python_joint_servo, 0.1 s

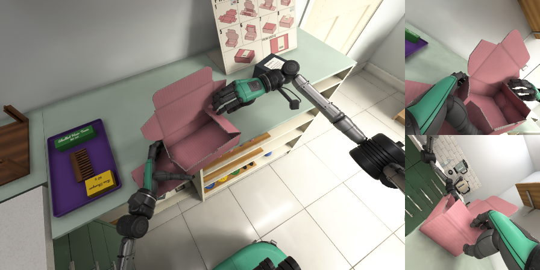R joints 59 39 -33 71 119 -74 -87, 605 -153 983, 30 56 -77, -11 82 56, 50, tips 16 23 126, 20 82 127, 4 93 126, -13 92 121, -27 94 107. L joints 24 40 -28 107 77 -21 45, 553 58 938, 13 -97 -22, -99 -12 -7, 96, tips 16 31 112, 22 -125 111, 4 -124 114, -12 -122 113, -27 -114 94. Torso joints 226. Base. Camera 271 109 1464, 50 -25 -83, -49 -87 -3
right.servo_j([1.037, 0.677, -0.572, 1.238, 2.074, -1.287, -1.527])
right.gripper.move(0.050)
right.move_thumb(0.016, 0.023, 0.126)
right.move_index(0.020, 0.082, 0.127)
right.move_middle(0.004, 0.093, 0.126)
right.move_ring(-0.013, 0.092, 0.121)
right.move_little(-0.027, 0.094, 0.107)
left.servo_j([0.416, 0.693, -0.485, 1.874, 1.346, -0.374, 0.781])
left.gripper.move(0.096)
left.move_thumb(0.016, 0.031, 0.112)
left.move_index(0.022, -0.125, 0.111)
left.move_middle(0.004, -0.124, 0.114)
left.move_ring(-0.012, -0.122, 0.113)
left.move_little(-0.027, -0.114, 0.094)
torso.move(0.226)
base.move(0.000, 0.000, 0.000)

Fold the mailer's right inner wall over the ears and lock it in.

right.servo_j([1.036, 0.666, -0.597, 1.266, 2.034, -1.258, -1.508])
right.gripper.move(0.068)
right.move_thumb(0.015, 0.005, 0.124)
right.move_index(0.021, 0.090, 0.124)
right.move_middle(0.004, 0.089, 0.125)
right.move_ring(-0.013, 0.089, 0.121)
right.move_little(-0.027, 0.091, 0.108)
left.servo_j([0.419, 0.687, -0.491, 1.856, 1.381, -0.374, 0.757])
left.move_index(0.022, -0.125, 0.112)
left.move_little(-0.026, -0.115, 0.094)
